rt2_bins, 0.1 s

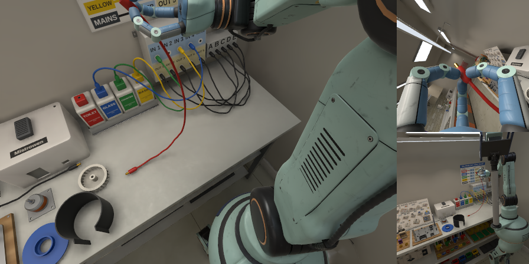R 401 83 530, 37 92 15, -3 17 -99, 13, tips 0 -13 132, 14 6 132, -13 6 132. Base. Head -32 58. Camera 28 174 695, 45 -28 -85, -53 -85 0

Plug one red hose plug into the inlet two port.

0 130 121 118 119 137 114 254 128 128 128 128 128 128 128 128 128 128 128 128 128 128
